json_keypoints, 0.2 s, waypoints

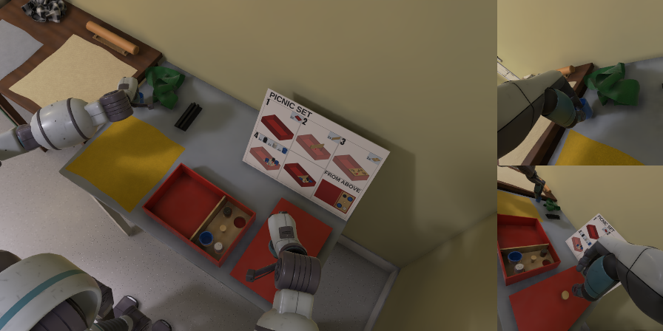R 467 -418 225, 7 4 -100, 83 56 8, 32, tips 21 32 153, 30 84 154, 5 84 155. L 684 307 56, 14 12 -98, -72 -67 -19, 0, tips 22 -50 152, 24 -69 155, 9 -54 87. Base. Camera 162 -506 1287, 38 23 -90, 54 -84 1
{"right": {"points": [458.3, -422.7, 344.3, 445.8, -432.5, 222.6, 488.4, -403.7, 226.9], "thumb": [21.1, 32.0, 153.1], "index": [29.9, 83.7, 154.4], "middle": [5.3, 84.3, 154.7]}, "left": {"points": [666.4, 292.2, 174.1, 676.6, 300.4, 54.4, 691.0, 313.7, 58.2], "thumb": [21.5, -49.9, 152.5], "index": [24.5, -69.3, 154.5], "middle": [8.7, -53.8, 87.3]}, "base": [0.0, 0.0, 0.000]}

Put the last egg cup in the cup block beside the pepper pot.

{"right": {"points": [458.0, -422.8, 344.5, 445.5, -432.7, 222.7, 488.2, -403.8, 227.0], "thumb": [20.9, 31.6, 153.1], "index": [30.0, 83.6, 154.4], "middle": [5.8, 83.5, 154.5]}, "left": {"points": [665.6, 291.6, 221.1, 675.7, 299.8, 101.3, 690.2, 313.2, 105.2], "thumb": [22.4, -54.9, 150.7], "index": [25.3, -63.9, 152.3], "middle": [8.7, -53.8, 83.3]}, "base": [0.0, 0.1, 0.000]}
